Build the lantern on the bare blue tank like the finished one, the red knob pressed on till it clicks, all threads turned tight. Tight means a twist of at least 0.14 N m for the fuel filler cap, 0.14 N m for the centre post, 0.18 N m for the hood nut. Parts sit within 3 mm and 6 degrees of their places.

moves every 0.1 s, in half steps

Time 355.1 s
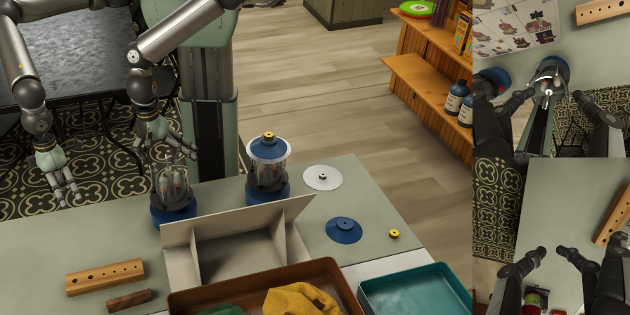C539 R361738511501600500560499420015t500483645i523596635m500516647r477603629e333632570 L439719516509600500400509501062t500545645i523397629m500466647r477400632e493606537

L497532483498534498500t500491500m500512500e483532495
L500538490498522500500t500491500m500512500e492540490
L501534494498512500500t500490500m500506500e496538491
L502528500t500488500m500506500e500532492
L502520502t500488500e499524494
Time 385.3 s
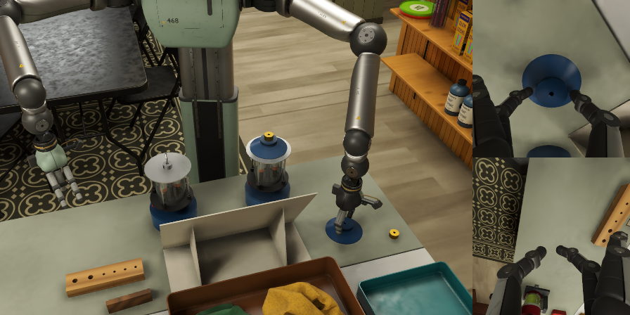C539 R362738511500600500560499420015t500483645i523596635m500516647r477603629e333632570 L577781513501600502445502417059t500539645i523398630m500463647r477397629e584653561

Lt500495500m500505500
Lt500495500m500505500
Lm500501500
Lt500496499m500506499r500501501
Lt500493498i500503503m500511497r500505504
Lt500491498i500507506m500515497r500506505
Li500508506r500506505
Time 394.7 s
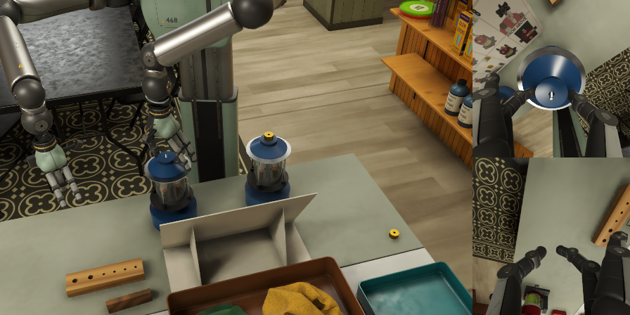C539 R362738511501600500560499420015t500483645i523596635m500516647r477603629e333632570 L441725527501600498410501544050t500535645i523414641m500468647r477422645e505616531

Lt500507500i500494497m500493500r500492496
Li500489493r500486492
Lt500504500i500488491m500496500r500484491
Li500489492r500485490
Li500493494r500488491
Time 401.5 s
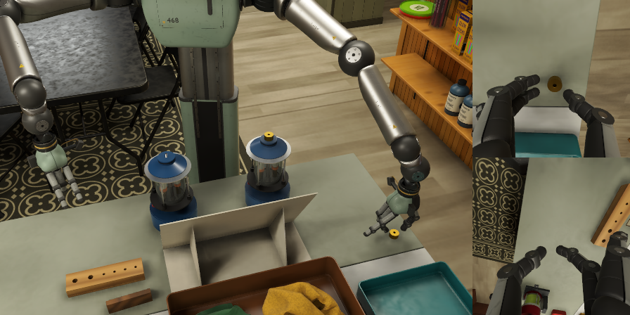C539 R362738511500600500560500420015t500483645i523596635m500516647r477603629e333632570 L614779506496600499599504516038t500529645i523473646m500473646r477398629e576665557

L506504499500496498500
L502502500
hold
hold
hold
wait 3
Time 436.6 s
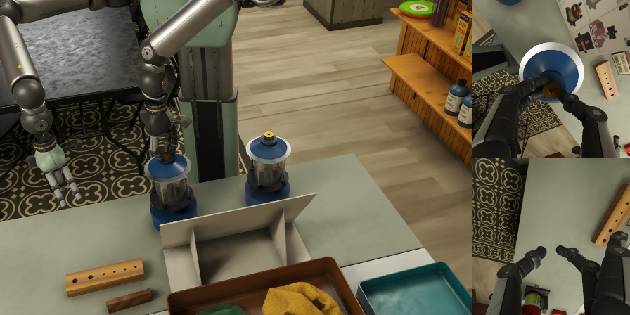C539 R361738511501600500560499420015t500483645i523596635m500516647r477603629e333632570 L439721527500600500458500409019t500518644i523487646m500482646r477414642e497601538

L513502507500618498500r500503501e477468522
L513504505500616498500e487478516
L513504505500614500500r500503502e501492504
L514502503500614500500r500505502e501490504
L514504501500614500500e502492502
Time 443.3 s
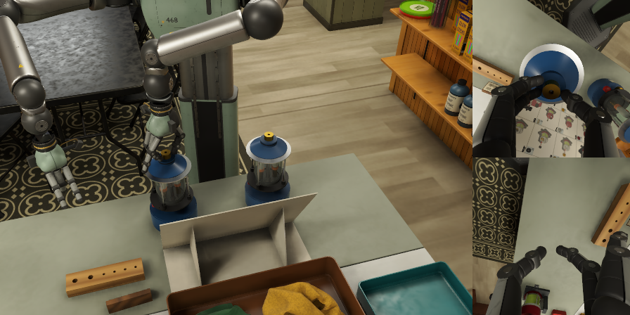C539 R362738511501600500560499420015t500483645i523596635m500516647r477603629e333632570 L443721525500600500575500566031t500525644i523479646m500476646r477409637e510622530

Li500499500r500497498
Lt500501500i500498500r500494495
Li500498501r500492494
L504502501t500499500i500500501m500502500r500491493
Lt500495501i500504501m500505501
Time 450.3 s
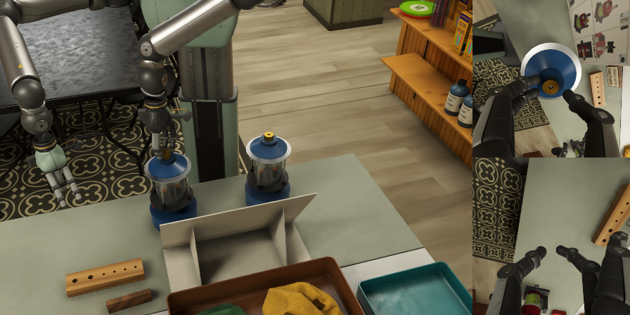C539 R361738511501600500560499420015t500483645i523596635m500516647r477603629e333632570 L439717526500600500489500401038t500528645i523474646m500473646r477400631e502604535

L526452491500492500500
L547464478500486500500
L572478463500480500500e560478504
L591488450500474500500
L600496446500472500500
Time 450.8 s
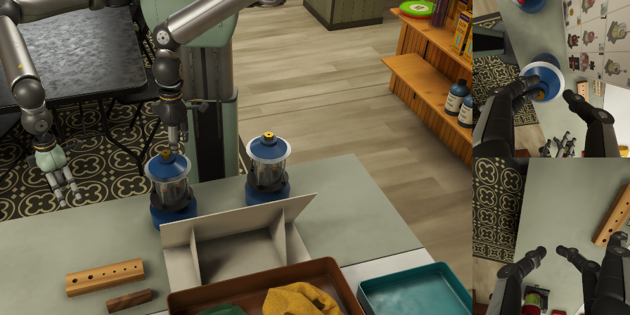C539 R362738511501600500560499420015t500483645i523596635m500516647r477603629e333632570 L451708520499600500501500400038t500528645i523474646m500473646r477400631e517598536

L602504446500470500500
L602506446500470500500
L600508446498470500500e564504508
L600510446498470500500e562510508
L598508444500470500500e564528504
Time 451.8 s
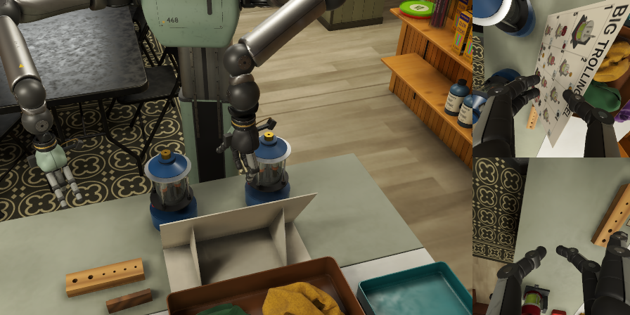C539 R362738511500600500560499420015t500483645i523596635m500516647r477603629e333632570 L499711493500600500548500412038t500528645i523474646m500473646r477400631e549608539

L511502496498496500500
hold
L502500502500500500500
hold
hold
hold
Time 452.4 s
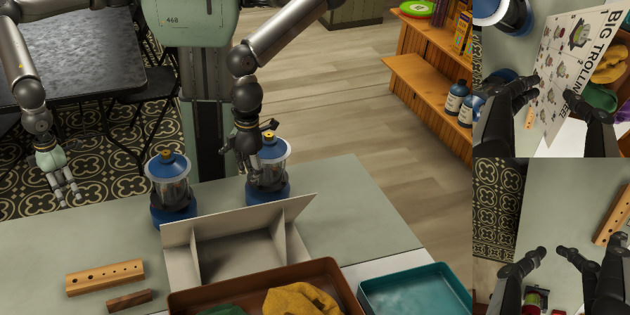C539 R362738511501600500560499420015t500483645i523596635m500516647r477603629e333632570 L501711492500600500550500413038t500528645i523474646m500473646r477400631e550608539

hold
hold
L500502502
hold
hold
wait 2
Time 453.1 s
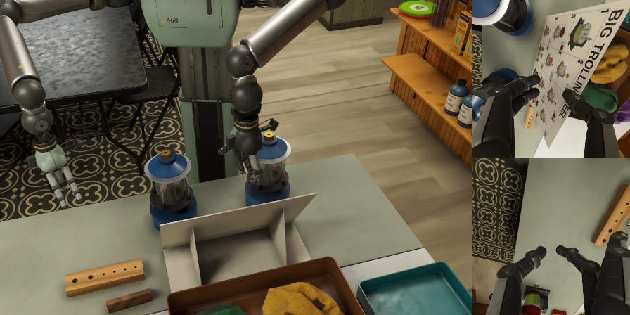C539 R362738511501600500560499420015t500483645i523596635m500516647r477603629e333632570 L500711491500600500550500413038t500528645i523474646m500473646r477400631e549608539

hold
hold
hold
hold
hold
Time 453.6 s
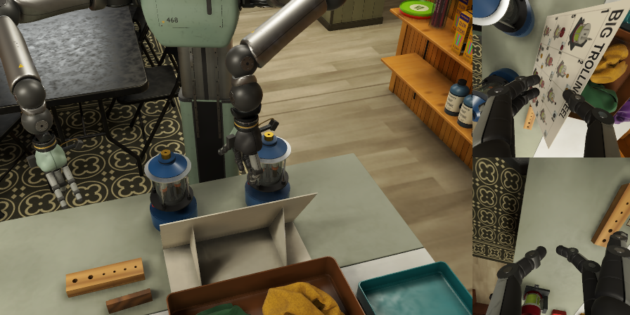C539 R362738511501600500560499420015t500483645i523596635m500516647r477603629e333632570 L500711491500600500550500413038t500528645i523474646m500473646r477400631e549608539

done
